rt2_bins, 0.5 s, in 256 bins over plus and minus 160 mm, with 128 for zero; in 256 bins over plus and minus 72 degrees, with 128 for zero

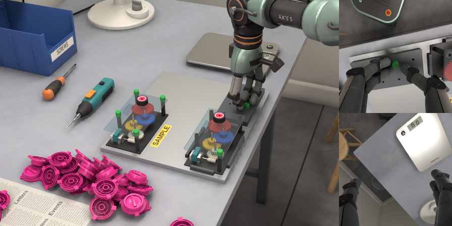R 622 -18 216, 0 0 -100, 0 100 0, 126, tips 0 -75 146, 12 74 147, -12 74 147. L 333 257 41, 1 -1 -100, -30 95 -1, 18, tips 0 18 146, 12 -17 147, -12 -17 147. Base. Camera -415 923 735, 69 -43 -59, -55 -83 -4

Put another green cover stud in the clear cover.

0 128 128 128 128 128 128 0 128 128 128 128 128 128 128 128 128 128 128 128 128 128 128 255 128 119 128 128 135 128 128 136 128 128 128 128
